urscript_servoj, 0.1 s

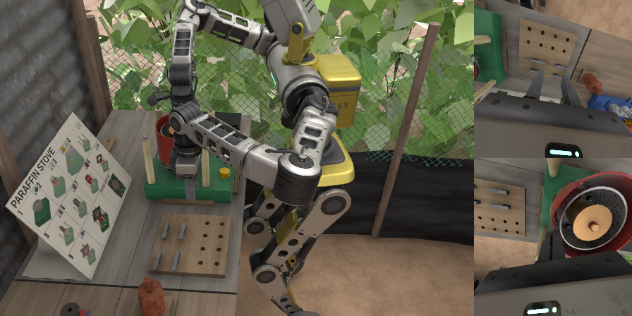R joints 113 7 -106 96 -68 76 71, 378 33 211, 0 -2 -100, 20 -98 2, 2. L joints 109 69 -100 119 -80 94 -141, 370 289 226, 0 0 -100, 18 98 0, 34. Torso joints 396. Base. Camera 363 1114 947, -10 -79 -60, -99 13 0
servoj([1.9753, 0.1213, -1.8584, 1.6811, -1.1841, 1.3281, 1.2454]) # right
rq_move(250) # right
servoj([1.9086, 1.2091, -1.7435, 2.0770, -1.3997, 1.6422, -2.4580]) # left
rq_move(176) # left
set_torso([0.396])
set_base([0.000, 0.000, 0.0000])

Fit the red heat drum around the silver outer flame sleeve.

servoj([1.9650, 0.1144, -1.8702, 1.6824, -1.1971, 1.3183, 1.2526]) # right
rq_move(255) # right
